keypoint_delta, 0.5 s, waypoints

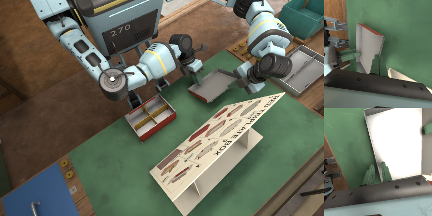R 98 703 540, 36 90 -25, 54 -42 -72, 20. L 229 658 474, -40 87 30, 53 49 -70, 0. Base. Camera 725, -8 86 50, 100 10 0

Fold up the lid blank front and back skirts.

R495488504497501502502497496 L489506514524513469523519471 B500500500
